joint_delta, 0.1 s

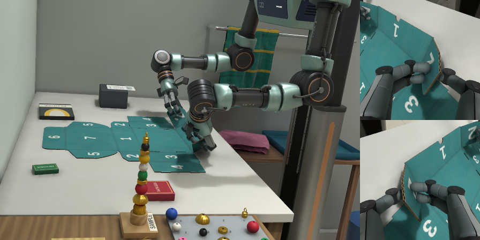R joints -1 8 89 48 -101 -55, 357 -141 847, -22 63 -74, 59 70 42, 1, tips 0 -21 130, 12 -6 127, -12 0 130. L joints -1 7 89 47 -101 -55, 360 134 847, -22 -63 -74, -58 70 -42, 1, tips 0 22 129, 12 7 126, -12 1 129. Torso joints 831. Base. Camera 758 1385 1270, -25 -93 -27, -97 23 11

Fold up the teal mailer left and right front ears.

R516517453551517599499t500509495i500500500m500488491 L518517450550515600499t500492497i500499501m500509494 B500500500
